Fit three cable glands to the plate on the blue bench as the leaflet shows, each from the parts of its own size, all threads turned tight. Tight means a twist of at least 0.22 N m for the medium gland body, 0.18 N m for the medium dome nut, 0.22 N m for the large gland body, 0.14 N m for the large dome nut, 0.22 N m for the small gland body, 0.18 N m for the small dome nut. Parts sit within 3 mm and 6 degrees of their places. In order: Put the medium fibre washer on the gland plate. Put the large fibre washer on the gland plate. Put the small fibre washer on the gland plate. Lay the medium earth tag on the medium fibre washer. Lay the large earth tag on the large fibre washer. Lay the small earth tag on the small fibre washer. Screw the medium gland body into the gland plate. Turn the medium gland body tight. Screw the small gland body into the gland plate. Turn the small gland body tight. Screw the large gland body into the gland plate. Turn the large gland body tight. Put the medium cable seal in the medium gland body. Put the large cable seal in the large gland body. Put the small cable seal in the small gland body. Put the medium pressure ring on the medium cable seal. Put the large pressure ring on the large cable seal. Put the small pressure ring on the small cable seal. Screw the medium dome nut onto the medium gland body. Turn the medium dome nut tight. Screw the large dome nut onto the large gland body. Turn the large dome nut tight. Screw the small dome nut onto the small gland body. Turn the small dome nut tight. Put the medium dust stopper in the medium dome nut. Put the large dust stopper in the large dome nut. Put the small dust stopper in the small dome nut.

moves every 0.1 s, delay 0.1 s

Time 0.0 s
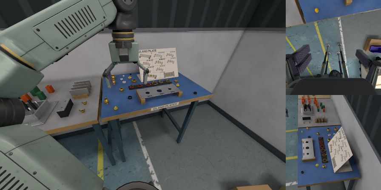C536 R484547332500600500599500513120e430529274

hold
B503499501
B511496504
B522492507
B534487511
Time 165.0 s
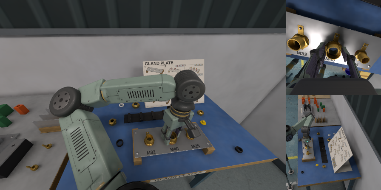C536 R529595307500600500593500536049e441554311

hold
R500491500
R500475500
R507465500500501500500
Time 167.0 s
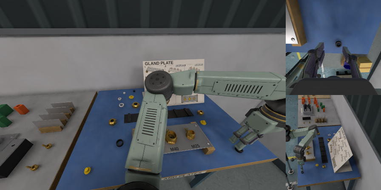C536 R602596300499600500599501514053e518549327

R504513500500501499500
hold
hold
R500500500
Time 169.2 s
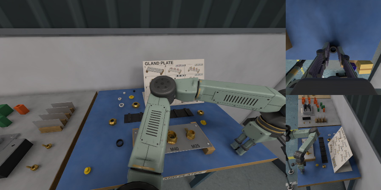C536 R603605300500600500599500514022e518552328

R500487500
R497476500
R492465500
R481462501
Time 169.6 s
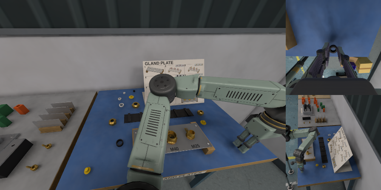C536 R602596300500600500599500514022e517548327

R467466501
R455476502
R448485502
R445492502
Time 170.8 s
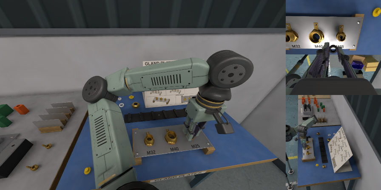C536 R539581302501600500599499514022e455549319

R444496502e439501458
R445497503e441496447
R444499502e446501444
R451506502e455504447
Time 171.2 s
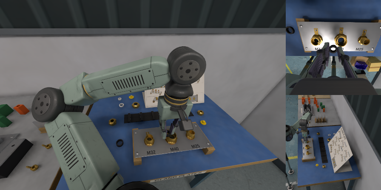C536 R516580303500600500599499514022e431550298

R464514502e465501451
R478516501e479497463
R490509500500500500500e491498481
hold
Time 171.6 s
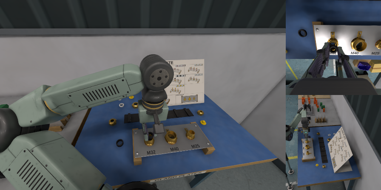C536 R505585304500600500599500514022e421550284

hold
hold
R501502501
R501505501
R501508500
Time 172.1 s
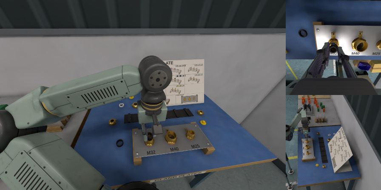C536 R506585304500600500599500514022e421550284

R500509500
R500507500
hold
hold
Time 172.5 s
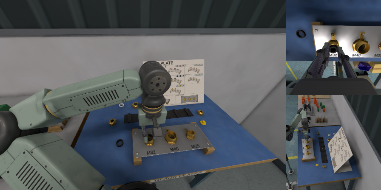C536 R506588304500600500599500514022e421552284

hold
R500500500500500500524
hold
hold
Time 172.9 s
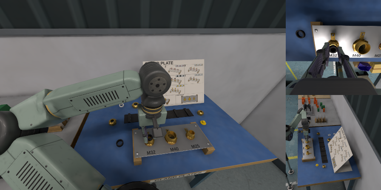C536 R506588304500600500599500514030e421552284

hold
hold
hold
R500495500
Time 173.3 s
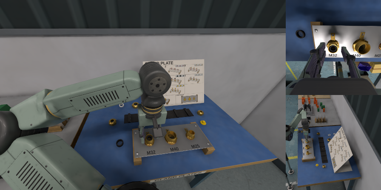C536 R506588304500600500599500514046e421552284

R500488500
R489487501e497498490
R470494503e485503467
R454501505500500500500e476508447
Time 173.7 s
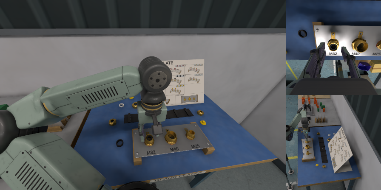C536 R503584304500600500599500514046e418551278

R446506505e478506435
R446514505e485502432
R449524505e489505437
R461532503e495505452
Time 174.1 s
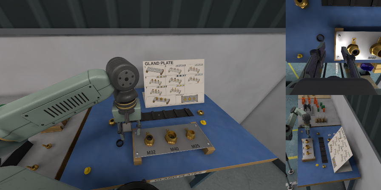C536 R481588306501600500599499514046e411554251

R478536502e497507471
R491529501e498507487
R498514501e498504496
R499504500
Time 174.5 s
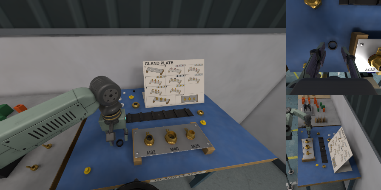C536 R472601307501600500599499514046e410557244

R500500500
hold
R500503500
R500508500
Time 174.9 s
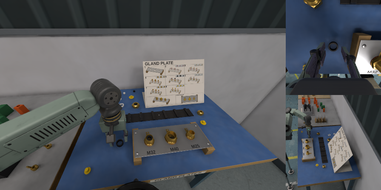C536 R472601307500600500599500514046e410557244

R500510500
R500510500
R500507500
hold
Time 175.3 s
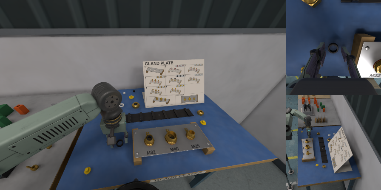C536 R472605307500600500599500514046e409559244

hold
hold
R500500500500501500477
hold
hold
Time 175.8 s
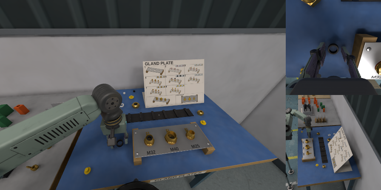C536 R472606307500600500599500513041e409559244

hold
hold
hold
hold
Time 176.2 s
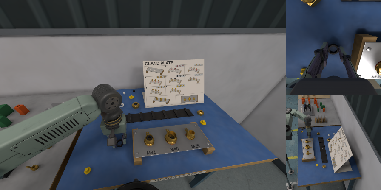C536 R472606307500600500599500513030e409559244

hold
R500496500500500501490
R500487500
R502476500
R505465502
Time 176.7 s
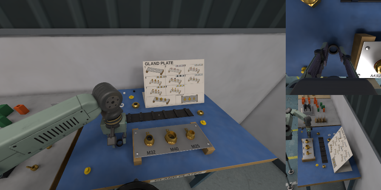C536 R472602307499600500599501513030e410557244

R514462505e508474512
R527465509e513466522
R539472511e517465532
R547482512e516476545
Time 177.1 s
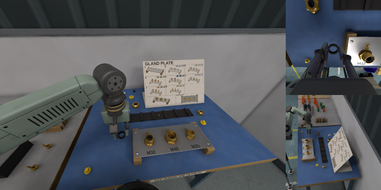C536 R480587310499600500599501513030e416544253

R549490509e516487552
R552492505e517494557
R552492499e520497556
R552492494e525496553
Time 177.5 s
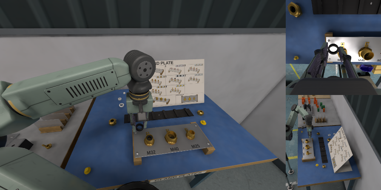C536 R503582312499600500599501513030e423539276

R551494491e528499553
R551497488500500499500e533503554
R545503489e532505547
R533512492e524509536
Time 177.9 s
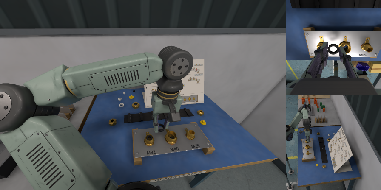C536 R522580308499600500599501513030e437539298

R518514495e514511523
R507509498e505508511
hold
hold
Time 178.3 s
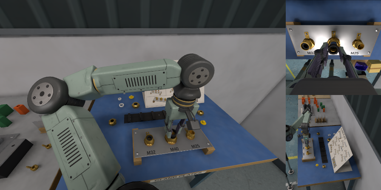C536 R529584307500600500599500513030e441542304

R500503501
R500505501
R500505501
R500503500
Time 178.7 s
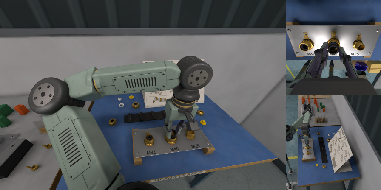C536 R529586307499600500599501513030e441542304

R500504500
R500506500
R500505500
hold
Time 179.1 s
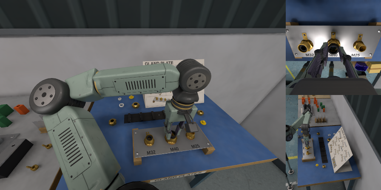C536 R529588307500600500599500513030e440543304

hold
R500500500500500499510
R500500500500500499508
hold
R500500500
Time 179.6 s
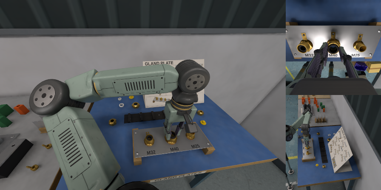C536 R529588307501600500599499513038e440544304

R500499500
R500493500
R498486503
R487488514
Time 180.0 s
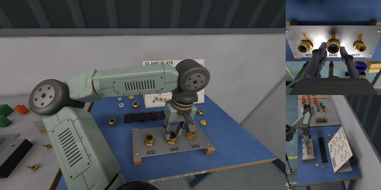C536 R529586307500600500599500513038e440543304

R475496526
R467502535
R463504539
R462505540e480510482
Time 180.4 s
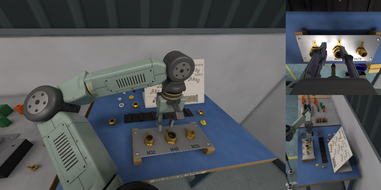C536 R519584318501600500599499513038e432551301

R462505540501500501500e483499478
R462505541e487502483
R464505541e491501487
R465506543e494496489
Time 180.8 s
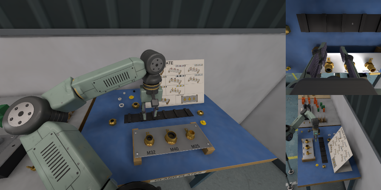C536 R503586335501600500599499513038e426552294

R466505545e498497495
R470505545
R472506548
R476505549
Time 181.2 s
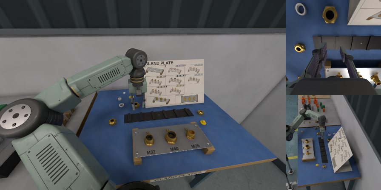C536 R490588353501600500599499513038e427553295

R478505551
R483505552
R486506555
R491505555
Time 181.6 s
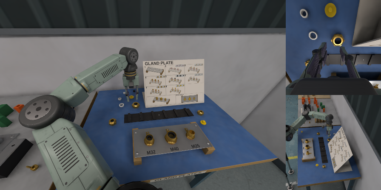C536 R481590374501600499599499513038e433556304

R493505555
R496505554
R498505554
R502506553
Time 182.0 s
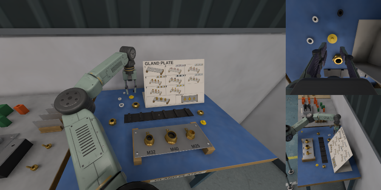C536 R478593396501600499599499513038e449557318

R506507550
R508513538
R508522524
R504520513
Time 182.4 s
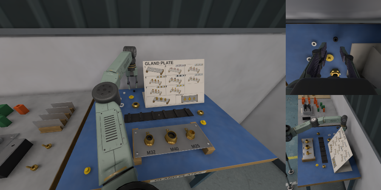C536 R479597414501600499599499513038e468560328

R502510506501499501500
hold
hold
R500505501501500500493
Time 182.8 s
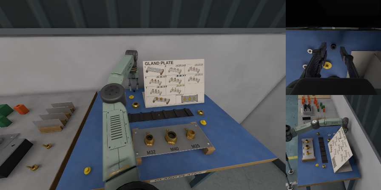C536 R480601416500600500599500513038e469561329

R501509500
R501510500
R500508500
R499506500
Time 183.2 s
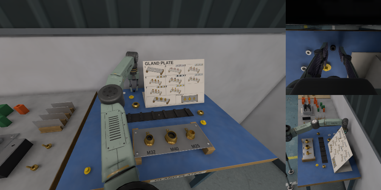C536 R481604416500600501599500513031e467563329

hold
hold
hold
R501500500500500500478
hold
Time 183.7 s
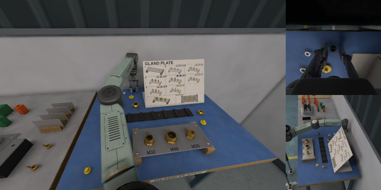C536 R480605416500600501599500513031e466563328

hold
hold
hold
hold
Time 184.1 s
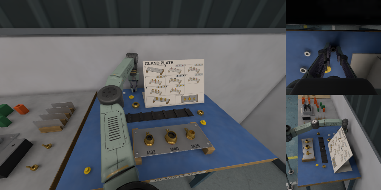C536 R481605416500600501599500513015e466563328

hold
hold
R500495500
R500487500
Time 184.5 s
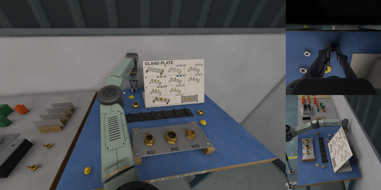C536 R481605416500600501599500513015e467563328

R498477495
R494470485
R493473472
R494483458
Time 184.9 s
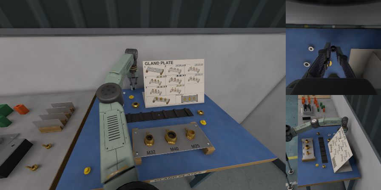C536 R479595412499600501599500514015e460557324

R497492449
R500495445
R504496444
R507496443
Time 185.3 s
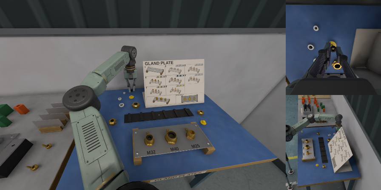C536 R479592391499600502599501513015e439555310

R510495445
R515494446
R520494449
R526495451498501499500
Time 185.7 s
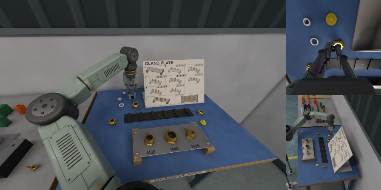C536 R484589369499600502599500513015e429554299

R531495453
R535495457
R538494459e504487498
R541494462
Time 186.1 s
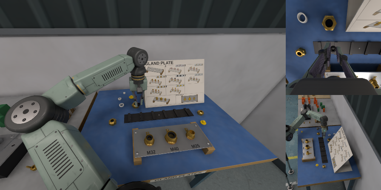C536 R497587350500600501599500513015e429550296

R543495464
R545495466
R546495467
R548494467e525488519
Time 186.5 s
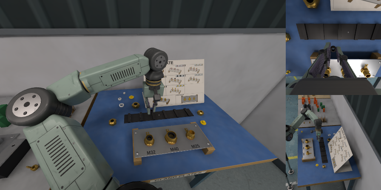C536 R514585335499600501599500513015e435544299

R547494469e528495525
R548495468e532494525
R547496470e536498528
R547496469e540497527
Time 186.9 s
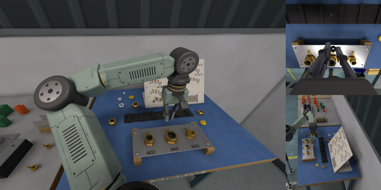C536 R533583322499600501599500513015e449541310

R543500472e540504528
R536505476e535505523
R524507484
R510504493
